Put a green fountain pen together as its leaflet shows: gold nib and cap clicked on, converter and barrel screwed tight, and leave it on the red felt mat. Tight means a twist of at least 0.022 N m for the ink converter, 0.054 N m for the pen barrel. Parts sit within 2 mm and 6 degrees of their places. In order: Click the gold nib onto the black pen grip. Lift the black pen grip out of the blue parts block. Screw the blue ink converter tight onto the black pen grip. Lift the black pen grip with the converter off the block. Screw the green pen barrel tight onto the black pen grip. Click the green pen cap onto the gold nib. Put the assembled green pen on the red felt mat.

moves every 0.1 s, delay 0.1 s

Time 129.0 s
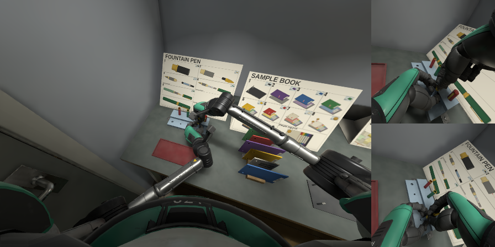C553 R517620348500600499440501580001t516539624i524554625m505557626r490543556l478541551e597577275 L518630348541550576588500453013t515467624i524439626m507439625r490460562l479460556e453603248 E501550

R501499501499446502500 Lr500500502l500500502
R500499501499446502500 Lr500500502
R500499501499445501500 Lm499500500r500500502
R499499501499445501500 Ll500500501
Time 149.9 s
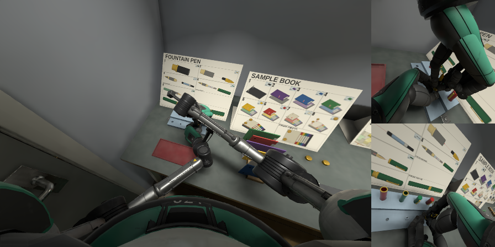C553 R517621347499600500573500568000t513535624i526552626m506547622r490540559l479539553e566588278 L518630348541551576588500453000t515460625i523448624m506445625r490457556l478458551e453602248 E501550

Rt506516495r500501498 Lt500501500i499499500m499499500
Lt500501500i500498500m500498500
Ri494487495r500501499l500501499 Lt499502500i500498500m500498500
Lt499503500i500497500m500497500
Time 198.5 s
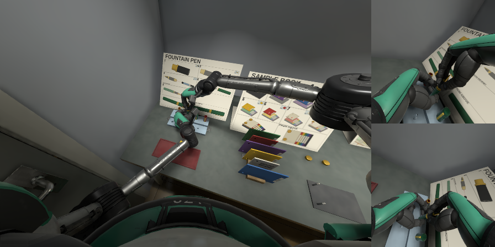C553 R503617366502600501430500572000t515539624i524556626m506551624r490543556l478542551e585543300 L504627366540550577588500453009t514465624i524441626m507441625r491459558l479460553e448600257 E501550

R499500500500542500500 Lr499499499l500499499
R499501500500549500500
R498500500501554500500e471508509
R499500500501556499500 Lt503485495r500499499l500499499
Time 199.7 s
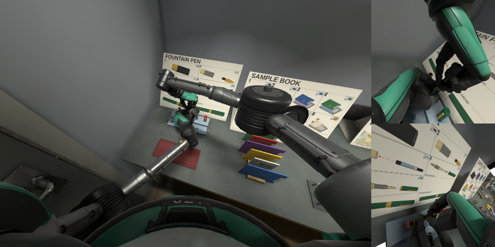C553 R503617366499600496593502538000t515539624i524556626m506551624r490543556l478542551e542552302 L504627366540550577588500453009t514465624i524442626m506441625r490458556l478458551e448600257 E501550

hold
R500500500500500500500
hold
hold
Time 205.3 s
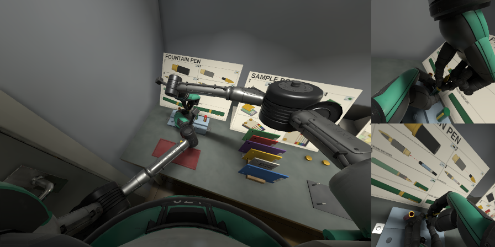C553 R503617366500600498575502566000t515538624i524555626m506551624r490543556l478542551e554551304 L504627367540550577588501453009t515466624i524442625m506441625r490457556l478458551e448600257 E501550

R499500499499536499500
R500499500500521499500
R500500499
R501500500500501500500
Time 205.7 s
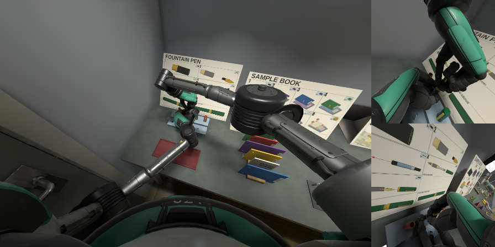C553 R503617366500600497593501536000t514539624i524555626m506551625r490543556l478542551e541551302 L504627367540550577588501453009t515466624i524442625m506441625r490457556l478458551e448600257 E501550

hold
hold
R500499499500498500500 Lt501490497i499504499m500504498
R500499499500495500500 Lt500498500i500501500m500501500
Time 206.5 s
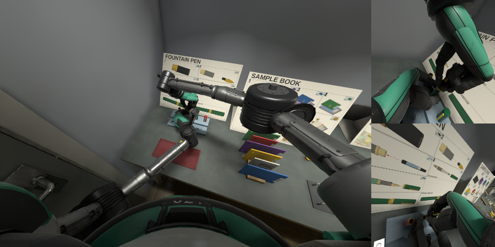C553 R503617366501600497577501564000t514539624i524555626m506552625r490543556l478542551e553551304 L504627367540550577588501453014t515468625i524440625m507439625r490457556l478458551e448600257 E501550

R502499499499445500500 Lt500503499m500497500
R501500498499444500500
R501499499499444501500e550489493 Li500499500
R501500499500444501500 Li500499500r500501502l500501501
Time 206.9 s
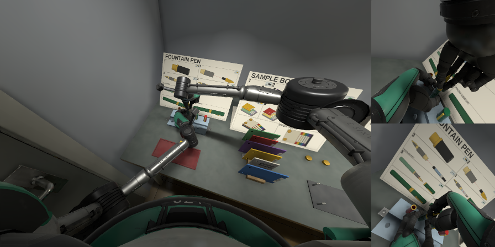C553 R503616366503600498511501599000t514539624i524555626m506552625r490543556l478542551e574547303 L504627366540550577588501453019t515471624i524438625m507436625r490457556l478458551e448600257 E501550

R501499500500444501500 Lt500499500r500502506l501502505
R501500500499445501500e525486494 Li500499500r500502505l500502504
R501499501500452501500 Lr500502507
R501498502500459501500 Ll501501503
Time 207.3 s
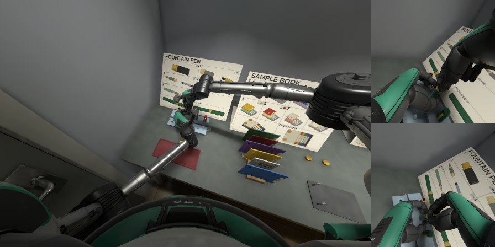C553 R503616366503600501441501581000t514539624i524555626m506552625r490543556l478542551e585542301 L504627366540550577588501453019t515470624i524437625m507436625r490459561l478461555e448600257 E501550

R500499502500463501500 Lr500501504l501501503
R500498503500464501500
R500500502500464501500 Ll500500502
R499499502500462501500t504513495e483524501 Lr500500501
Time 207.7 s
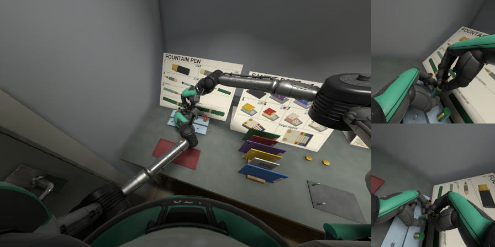C553 R504616367502600502409500542000t514539624i524555626m506551625r490543556l478542551e584545300 L504627366540550577588501453019t515470624i524436625m507436625r490460565l479462558e448600257 E501550

R499500502500457500500
R499500501499452500500 Ll500499501
R499500500500455500500
R499500500500464501500
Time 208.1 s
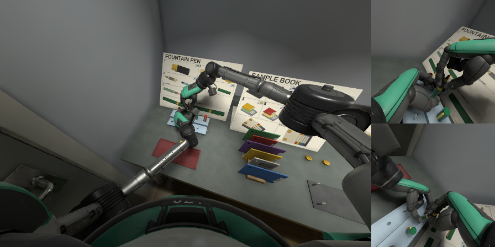C553 R503616367499600502402499482000t515539624i524556626m506551625r490543556l478542551e568551303 L504627366540550577588501453019t515470624i524436625m507436625r490460566l479461559e448600257 E501550

R500500500500479500500
R500499500500491499500
R501500500
hold
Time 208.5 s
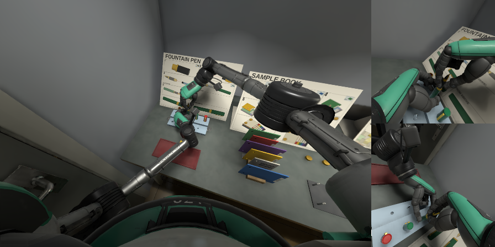C553 R503617367498600502407499464000t515539624i524556626m506551624r490543556l478542551e557551304 L504627366540550577588501453019t515470624i524436625m507436625r490460566l479461560e448600257 E501550

hold
hold
R500500500500502500500 Lt500499500i500501500m500502500
R500501500500503500500 Lt500496500i500505500m500505500
R501501500500504500500
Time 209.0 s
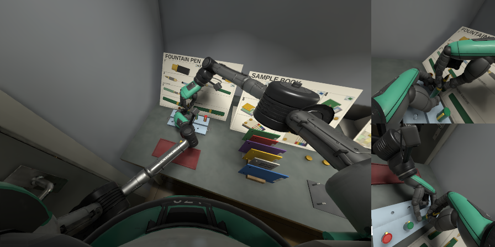C553 R503617367499600502406499465000t515539624i524556626m506551624r490543556l478542551e559551304 L504627366540550577588501453018t515470624i524437625m507437625r490460566l479461560e448600257 E501550

R501500500501504500500 Lt500496500i499505500m500505500
R501500500501504500500 Lt500501500i499505500
R500500500500505500500 Lt500498499i499501499m500502499
R500500500500511500500 Lt501492498i499503499m499503498r500499498l500500498
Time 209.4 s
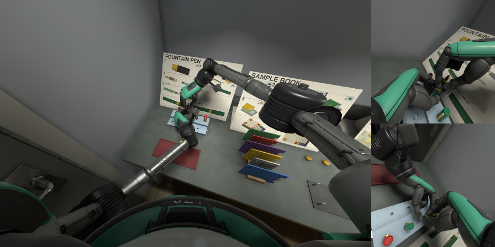C553 R504617367499600503404500470000t515539624i524556626m506551624r490543556l478542551e562552304 L504627366540550577588501453012t515469624i524442626m507441626r490460566l479461560e448600257 E501550

R500500500500520500500 Lt501486496i499505498m499505497r500500497
R501500499500532500500 Lt501486496i499506498m499506497l501500497
R501499499500541500500e545495490 Li499508497m500507497r500500497
R501499499501543500500 Lr500500497l501499498
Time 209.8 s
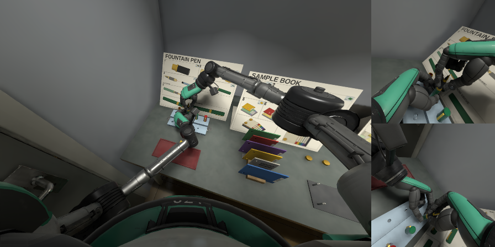C553 R504617367500600502400500503000t515539624i524556626m506551625r490543556l478542551e577552301 L504627366540550577588500453010t514466624i524441625m506441625r491460563l479461557e448600257 E501550

R500499499501541501500 Lt502487496l500500498
R499500498501539501500 Lr500500497l500500498
R499500498500539501500e512496496
R499499499500537500500e505510495 Lr499500497l500499498
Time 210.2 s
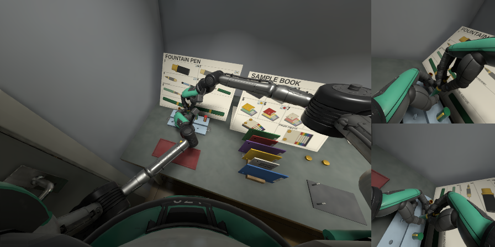C553 R504617367501600502417500556000t515539624i524555626m506552625r490543556l478542551e586548299 L504627367540550577588501453009t514466624i524442625m507442625r491460560l479460555e448600257 E501550

R499500500500533500500
R500499500501525500500t502515494i498490496m500494496
R500499500501514500500 Lt504488496r500499498l500499498
R500499500500505500500
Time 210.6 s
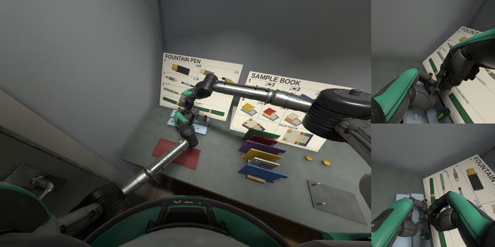C553 R503617366501600502446499584000t513539624i524555626m506553625r490543556l478542551e586551298 L504627366540550577588500453009t513466624i524442625m507441625r490460558l478459553e448600257 E501550

hold
Lr500498499
R500500500500501500500
R500500500500508500500
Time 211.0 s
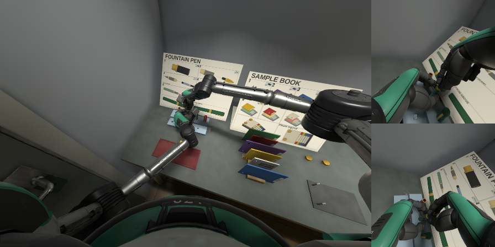C553 R503617366501600501447500585000t513540623i524555626m506553625r490543556l478542551e585551298 L504627366540550577588501453009t514466623i524442625m507441625r490458556l478459551e448600257 E501550

R500500500500519500500
R500500499499534500500
R499500499499546500500e473508507
R499499499500546499500t506514495
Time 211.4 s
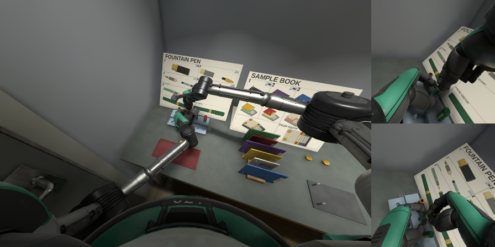C553 R503617366501600500478501598000t512540623i524554625m506554625r490543556l478542551e580554299 L504627366540550577588501453009t514466623i524442625m507441625r490458556l478459551e448600257 E501550

R499499500501538499500
R499500499500524499500
hold
hold
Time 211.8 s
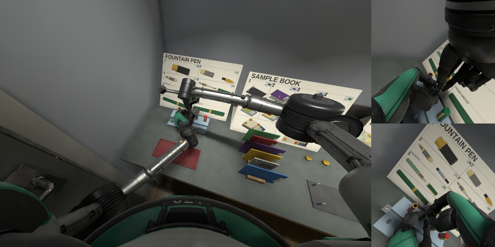C553 R503617366501600499523501597000t512540623i525554625m506555625r490543556l478542551e572556301 L504627366540550577588501453009t513466623i524442625m507441626r490458556l478459551e448600257 E501550

R500499500500511500500 Lt505488497m499508497
R500499500500524500500t507514495e478501504
R498500500500539500500
R498500501500547499500
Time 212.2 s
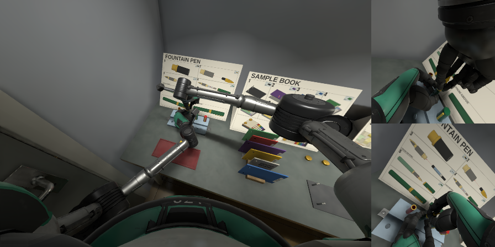C553 R503617366501600498544501590000t512540623i525554625m506555625r490543556l478542551e563557302 L504627366540550577588501453009t514465624i524442625m506442626r490458556l478459551e448601257 E501550

R498500499500544499500
R499500499500533499500e461494500
R500500499500519500500t504514495
Lt507489496i498508497
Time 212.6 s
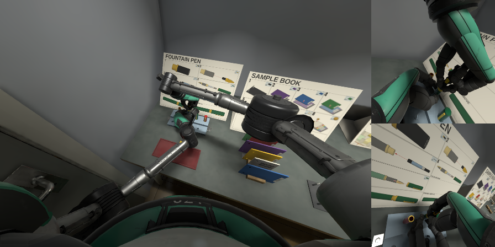C553 R503617366500600497584501555000t513541623i525554625m506555625r490543556l478542551e548556302 L504627366540550577588500453007t513465623i524442625m506444625r490458556l478459551e448601257 E501550

hold
hold
Rt504510496i497493497m500492496l500499501 Lt503494499i500504499m500502499
Rt503501499i499500499m501499498r500498504l501498503 Lt499500500i501500500m500500501
Rt503490501i499507500m501506500r500497508l501498506 Lt500501500i500499500m500499500
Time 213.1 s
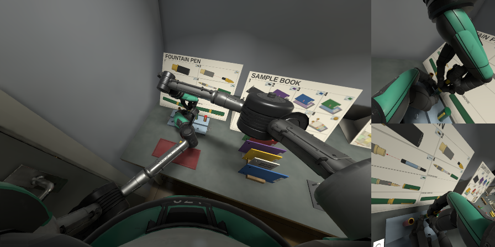C553 R503617366500600497585501552000t513543623i525554625m505555625r490543556l478542551e548556302 L504627366540550577588501453008t514466623i524442625m506444625r490458556l478459551e448601257 E501550

Rt502487502i500510500m501508500r500498506l501498507 Lt500501500i500498500m500498500
Rt501487502i499509500m501507500 Lt501501500i500497500m500497500
Rt500493501i498506500m501505500r500500502 Lt501502500i500496500m500496500
Ri498503500m500503500r500500502l500500502 Lt501503500
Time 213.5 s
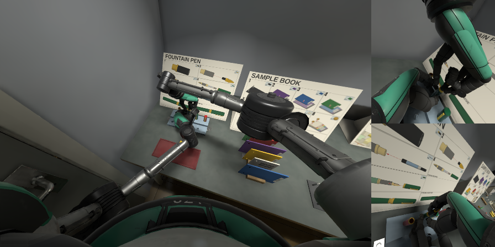C553 R503617366500600497585501552019t515531624i525565625m506564625r490540563l479539558e548556302 L504627366540550577588501453012t513468623i524440625m506442625r490458556l478459551e448600257 E501550

Ri499500500m499500500r500500502l500500501
Ri500498500m500498500r500500502 Lt501501500i500498500m500496500r500500503l500501501
Lr500501504l501502505
R500499500501499500500 Lt501500501r500502507l500501504
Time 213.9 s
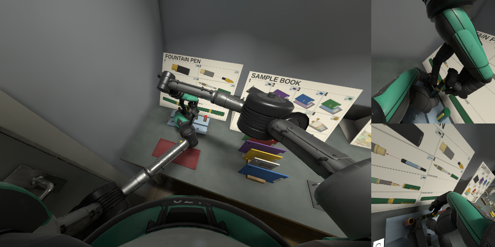C553 R503617366500600497585502552021t515529624i524565625m506565625r490540566l478539560e548556301 L504627366540550577588501453018t514470623i524437625m506438625r490458557l478459552e448600257 E501550

R500499500502497501500 Lr500500504l500501503
R501500500502493501500 Lr500500504l500500502
R501500499501487501500 Lr500500502
R502500500501477500500 Ll501500502
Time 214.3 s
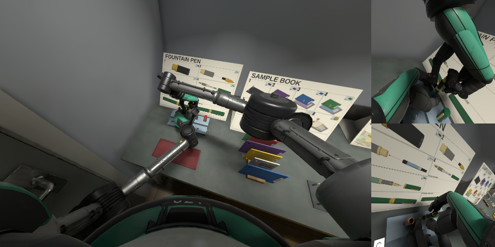C553 R503617366499600499582501558020t515529624i524564625m507564625r490540566l478539560e553557302 L504627366540550577588501453019t514470624i524436625m506436625r490459563l478460556e448600257 E501550

R501500500500465500500 Lr500500502
R501500500500457500500e546494499 L501500501r500500502l500500502
R501499500500454501500
R501499500500453501500 Lr500501501
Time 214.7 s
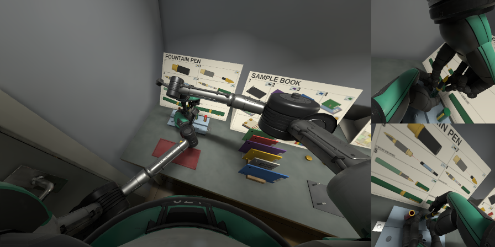C553 R503617366499600500544500590020t515529624i524564625m507564625r490540566l478539560e569555302 L504627367540550577588501453019t514470624i524436625m506436625r490459565l479460558e448600257 E501550

R501499500499453500500e540491493 L500499500l500500501
R500499500500453500500
R500499501500453501500
R500499501499453501500e521489495
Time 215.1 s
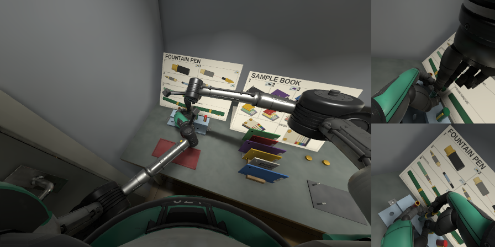C553 R503617366500600500480500598020t515529624i524564625m507564625r490540566l478539560e583552299 L504627367540550577588501453019t514470624i524436625m506436625r490460566l478460559e448600257 E501550

R501499501499454501500
R500499502500458501500e505488501
R500498502501467502500
R500498502501478502500
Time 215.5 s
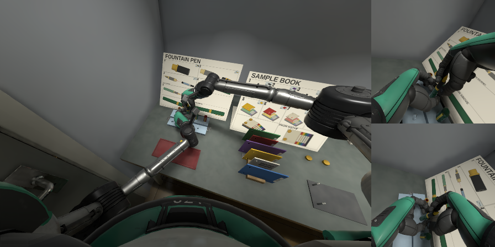C553 R503617366500600500428500569020t515529624i524564625m507564625r490540566l478539560e586548299 L504627367540550577588501453019t514470624i524436625m506436625r490460566l478460559e448600257 E501550

R500500501500489501500
hold
hold
hold
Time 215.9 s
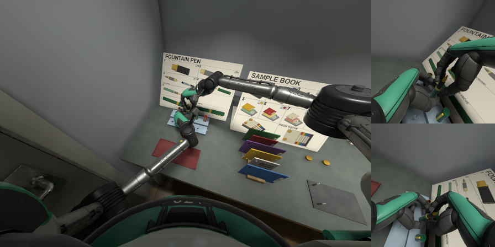C553 R503617367499600500419499558020t515529624i524564625m507564625r490540566l478539560e585549299 L504627367540550577588501453019t514470624i524436625m506436625r490460566l478460559e448600257 E501550

hold
L500500499t501495500i500504500m500504500
L499500498
L499500498500501500500t501495500i500504500m500504500
Lt500495500i500504500m500504500
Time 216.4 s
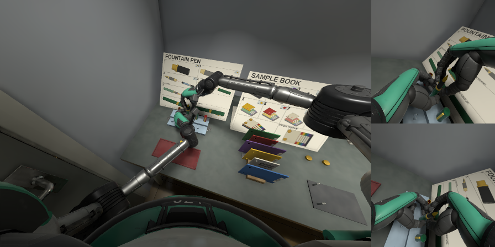C553 R503617367499600500419499558020t515529624i524564625m507564625r490540566l478539560e585549299 L504627366541550577588501453012t515467625i524440625m506439625r490460566l478460559e448600257 E501550

L500500500t500501500i500504500m500499500
Lt500495498i499501499m500502499
Lt501488496i499503498m500504498r500500498l501500498
Lt502481494i498506498m500507497r500500497
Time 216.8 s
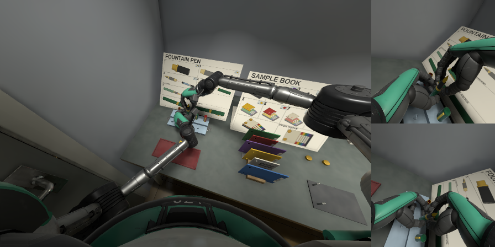C553 R503617367499600500419499558020t515529624i524564625m507564625r490540566l478539560e585549299 L504627366541550576588500453011t515466624i524441625m506439625r490460566l478460559e447600257 E501550

Lt502486495i499506498l501500497
Li499507498r500500497
Lt501488496r500500497l501500498
Lm499507497r500500497l500500498
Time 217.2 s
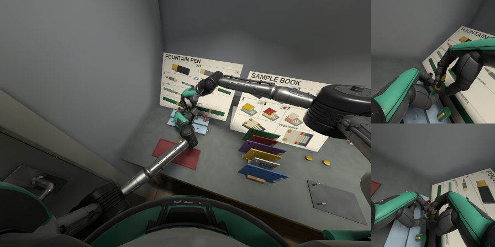C553 R503617367499600500419499558020t515529624i524564625m507564625r490540566l478539560e585549299 L504627366541550576588501453009t515464624i524441625m507440625r490460562l479460556e448600257 E501550

Lr500500497l500500498
hold
Lr500500497l500499498
Rt500505500i500495500m500495500
R498499499
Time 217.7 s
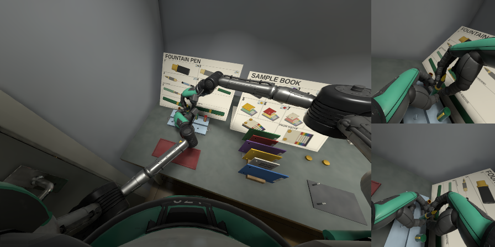C553 R503617367499600500419499558020t515529624i524564625m507564625r490540566l478539560e585549299 L504627366541550576588501453009t515464624i524441625m506440625r491460559l479460553e448600257 E501550

R497499499t500505500i500495500m500495500 Lr499499499l500499498
Rt500505500i500494500m500494500
Rt500504500i500495500m500495500
Rt500504500i500494500m500494500 Lr500499499
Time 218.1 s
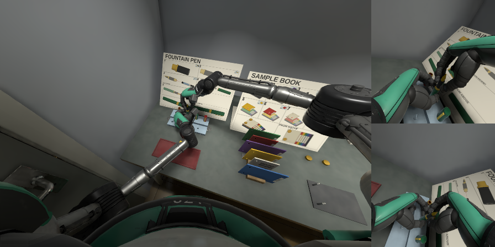C553 R502617367499600500419499558008t515535625i524558626m507557626r490540566l478539560e585549299 L504627366541550576588501453009t515464624i524441625m506440625r490459557l478459551e448600257 E501550

Rt500501500i500498500
Rt500507497i499495498m499497498r500500499l500500499
Rt501514495i498493497m499496497r500500497l501500497 Lr500498499
hold
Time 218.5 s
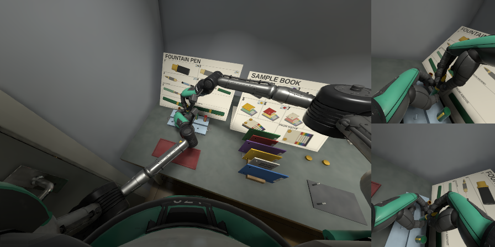C553 R502617367499600500419499558004t515536624i524556626m506553625r490540566l478539559e585549299 L504627366541550576588501453009t515465624i524441625m506440625r490459556l478459551e447600257 E501550

Ri498492497r500500497
Rr500500497l501500497
hold
Rr500500497
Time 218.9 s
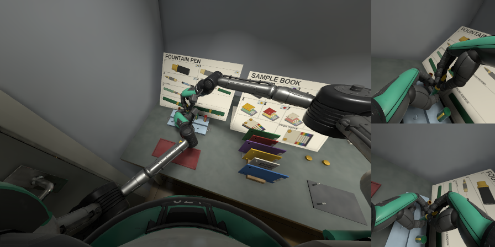C553 R502617367499600500419499558002t515538624i524556626m506552624r490540562l479539556e585549299 L504627366541550576588501453009t515465624i524441625m506440625r490457556l478459551e448600257 E501550

Rr500500497l500500498
R500500500500502500500
R500500500500509500500
R500500499500518500500i498491497r500501498l500501498
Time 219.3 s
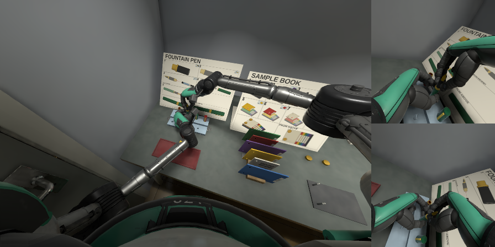C553 R502617367499600500420499560002t514538624i524556626m506552624r491540559l479539553e585549299 L504627366541550576588500453009t515465624i524441625m506440625r490457556l478459551e448600257 E501550

R500500498499530500500e502503498
R500500498499539500500t503514495i497490496m500496498
R500499499500545500500t504515495i497489496r499501499l500501499
R500499500501547499500m500495498
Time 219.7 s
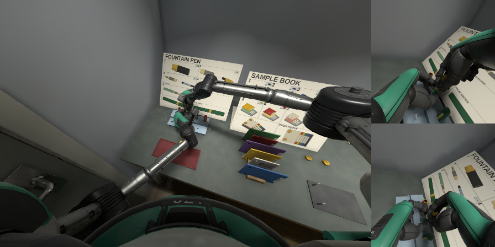C553 R503617366498600499460500592000t513539623i524556626m506552624r490541557l479540551e584551299 L504627366541550576588501452009t515464624i524441625m506440625r490457556l478459551e447600257 E501550

R499499500501547499500t504515494i498491496m500494497r499502499
R499500499500546499500l500501500
R499499499500539499500
R500500499500530499500e474503505
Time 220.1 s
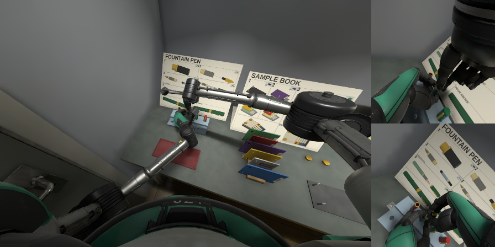C553 R502617366498600500520501598000t510541622i525556625m506550623r490542556l478542551e574555301 L504627366541550576588501452009t514464624i524441625m506440625r490457556l478459551e448600257 E501550

R500499500500517499500t507510497i497491497m500499500 Lt502486495i498507497m500508496
R501499500500507499500t508507499i497493498m500501501 Lt502485495i498508497
Rt508509498i497491497m499500500
Rt509511496i497490496m500498499 Lt502486495m499508497
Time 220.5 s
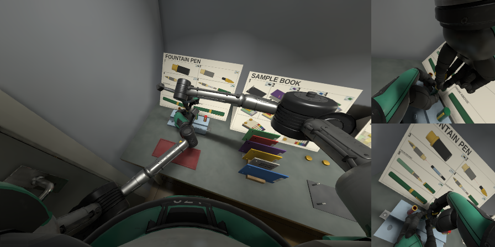C553 R502617366499600500535500594000t510541623i525556626m506550624r490543556l478542551e570555301 L504627366541550576588501452009t514464624i524441625m507440625r490457556l478459551e448600257 E501550

Rt509513495i497489496m500497498
Rt509513495
Ri497490496m500498499
Rt505507498i498494498m500499500 Lt501492498i499504499m500505498
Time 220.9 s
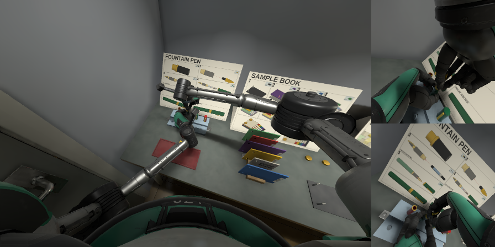C553 R503617366499600500535500594000t510541623i525556626m506550623r490543556l478542551e570555301 L504627366541550576588501452009t514464624i524440625m506440625r490457556l478459551e448600257 E501550

Rt500501500i500499500m500500501 Lt500499500i500501500m500501500
Rt500499500i500501500m500501500 Lt500501500i500499500m500499500
Rt500498500i500501500m500502500 Lt500501500i500499500m500498500
Rt501498500i499502500m500503500 Lt500502500i500498500m500498500
Rt501497500i499502500m500503500 Lt500502500i500497500m500497500
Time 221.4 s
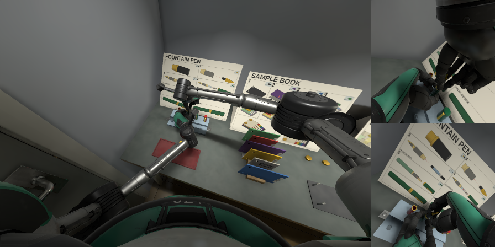C553 R503617366499600500535500594001t509539623i525558626m506552624r490543556l478542551e570555302 L504627366541550576588501453014t514467624i524438626m506438625r490457556l478459551e447600257 E501550

Rt502491500i499508499m500512500r500498502l500499501 Lt500506500i500495500m500496500r500501502l500501502
Rt503486501i499513498m500518500r500498506l501498505 Lt501505500i500496500r500502506l500502505
Rt504488501i498513498m500521501r500500505l500499504 Lr500501505l500501504
Ri498509498m500518501r500500503l501498504 Lr500501503
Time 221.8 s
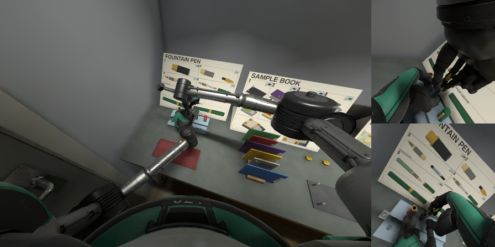C553 R503617366499600500535500594027t512527624i524571625m506568624r490541561l478540555e570555302 L504627366541550576588501453023t515472624i524434626m506434625r490459560l478460555e448600257 E501550

Rt502497501i499501500m500505501r500500502l501498503 Lr500500502l500500502
Ri500497501m500497501r500500502 Lt500501500r500500502
Rt501500500i501495501m500493501r500500502l500500502 Lr500500502
Rt501500500r500500502 Lr500500502l501500502
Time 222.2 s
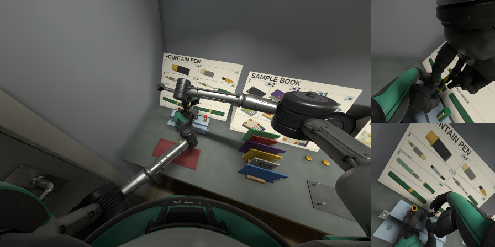C553 R503617366499600500535500594032t514524624i523571625m506572625r490541563l479538558e569555302 L504627366541550576588501453024t515472624i524434626m506434625r490459563l478460557e448600257 E501550

Rr500500502l500500501 Lr500500502
Rr500500502l500500501 Lr500500502
R500499499 L499499499l500500501
R500496499r500499501 L498500497r500501501
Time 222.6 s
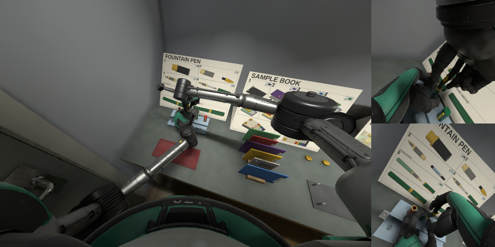C553 R503617366499600500535500594030t515524624i524569625m506569625r490541565l478539559e569555302 L504627366541550576588501453024t515473624i524434626m506434625r490459565l479460558e447600257 E501550

R500487500500494500500 L497500494r500501501
R500471500500482500500 L496500491l500501501
R506465498500471500500 L495498487501499499500
R519473494500463500500e550482489 L494496482502497499500
